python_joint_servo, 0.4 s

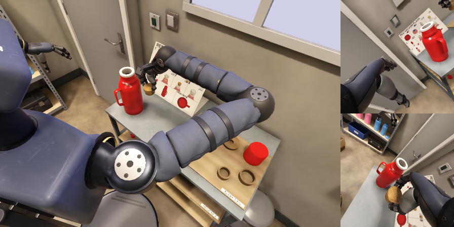R joints 105 52 -99 116 91 -52 13, 489 -114 290, 0 0 -100, 61 80 0, 46, tips 15 14 124, 24 74 125, 7 75 125, -10 42 56, -22 42 51. L joints 22 60 3 106 83 -73 -18, 529 361 291, 21 -15 -97, -79 55 -26, 96, tips 15 12 123, 21 -106 124, 4 -106 125, -13 -107 122, -28 -104 102. Torso joints 789. Camera -62 -322 817, 62 12 -78, 23 -97 3
right.servo_j([1.825, 0.913, -1.728, 2.033, 1.591, -0.911, 0.234])
right.gripper.move(0.046)
right.move_thumb(0.015, 0.014, 0.124)
right.move_index(0.024, 0.074, 0.125)
right.move_middle(0.007, 0.075, 0.125)
right.move_ring(-0.010, 0.042, 0.056)
right.move_little(-0.022, 0.042, 0.051)
left.servo_j([0.388, 1.040, 0.054, 1.856, 1.451, -1.270, -0.308])
left.gripper.move(0.096)
left.move_thumb(0.015, 0.012, 0.123)
left.move_index(0.021, -0.106, 0.124)
left.move_middle(0.004, -0.106, 0.125)
left.move_ring(-0.013, -0.107, 0.122)
left.move_little(-0.028, -0.104, 0.102)
torso.move(0.789)

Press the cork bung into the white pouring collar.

right.servo_j([1.861, 0.643, -1.687, 1.794, 1.641, -0.948, 0.283])
right.gripper.move(0.031)
right.move_thumb(0.018, 0.050, 0.115)
right.move_index(0.022, 0.056, 0.121)
right.move_middle(0.006, 0.055, 0.119)
right.move_ring(-0.011, 0.043, 0.056)
right.move_little(-0.021, 0.041, 0.052)
left.servo_j([0.380, 1.037, 0.055, 1.854, 1.449, -1.266, -0.313])
torso.move(0.792)
